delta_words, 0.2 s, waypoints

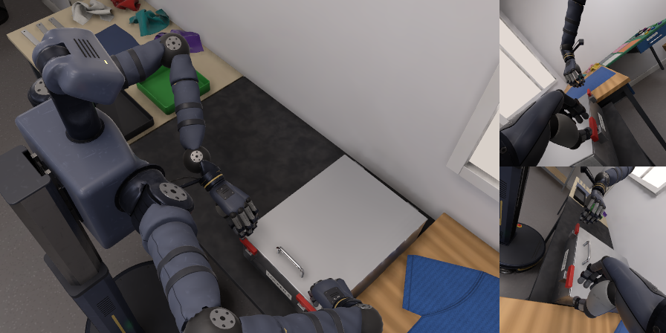R 155 1068 404, 5 100 6, -40 -3 92, 24, tips 15 27 124, 21 67 125, 4 66 125, -13 67 122, -27 69 109. L -39 1077 616, 32 88 -36, -59 48 65, 15, tips 15 -32 124, 21 -62 126, 4 -62 125, -12 -62 121, -28 -65 109. Base. Camera 2062, -1 79 61, 100 1 0

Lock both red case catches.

R left 26 down 2 near 4 tipaway 0 close 1t500500500i500500500r500500500l500500500 L left 8 up 3 near 18 tipaway 3 ccw 2 tipleft 2 open 1t500500500l500500500 B500500500
